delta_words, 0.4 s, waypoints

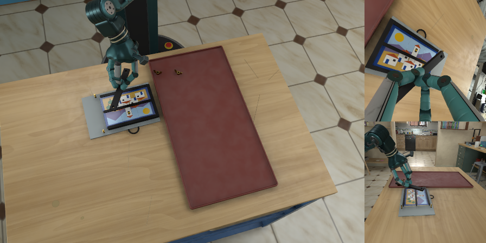R -151 927 562, -12 82 -55, -93 -29 -22, 12, tips 0 -11 152, -13 -7 138, -15 9 153. Base. Camera 1028, 5 90 43, 100 -5 0

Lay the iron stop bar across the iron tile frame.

R left 47 down 23 near 38 tipnear 1 ccw 18 close 12t500519489i500500500m526486482 B500500500
